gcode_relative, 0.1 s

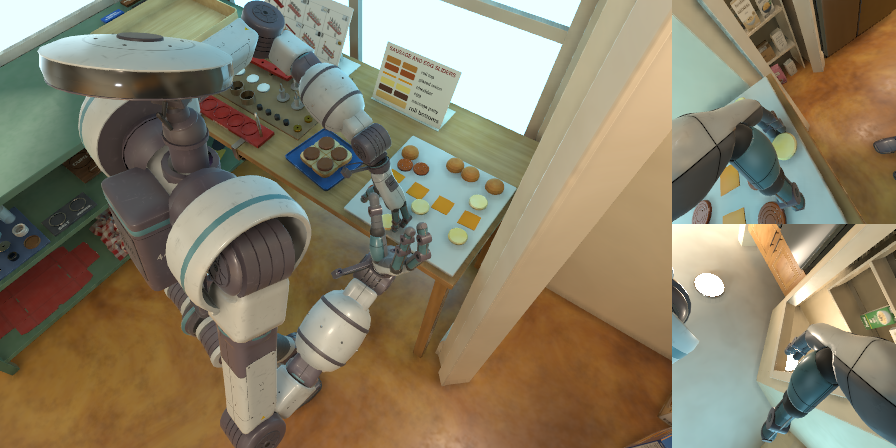R 281 -288 1309, 24 34 91, -17 -91 39, 119, tips 21 -14 152, 30 130 154, 6 130 154. L 484 -60 890, -4 23 -97, -17 96 23, 110, tips 21 7 153, 34 -123 155, 9 -123 154. Base. Camera -77 -603 1998, 32 45 -83, 77 -64 -5

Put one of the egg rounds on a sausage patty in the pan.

T2 G91 G1 X-3.5 Y14.5 Z-0.6 A0.0 B0.1 C2.2 S109.6
